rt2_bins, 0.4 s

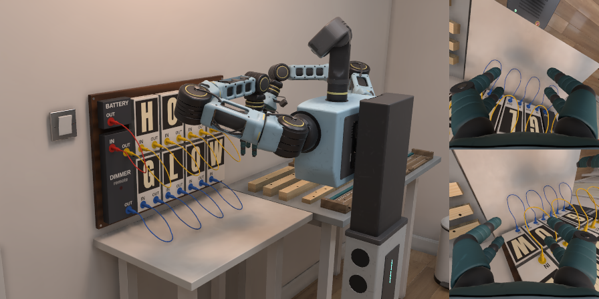R 433 -124 301, 11 47 -88, 13 87 48, 70, tips 19 -43 129, 19 43 129, -19 43 129, -19 -43 129. L 316 66 279, 5 1 -100, -43 90 -1, 70, tips 19 43 129, 19 -43 129, -19 -43 129, -19 43 129. Base. Camera -667 1423 741, 61 -75 -27, -78 -63 1

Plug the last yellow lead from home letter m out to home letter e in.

0 75 116 115 124 133 111 95 128 128 128 128 128 128 128 128 128 128 128 128 128 128 128 128 128 128 96 128 128 128 128 128 128 128 128 128 128 128 128 128 128 128
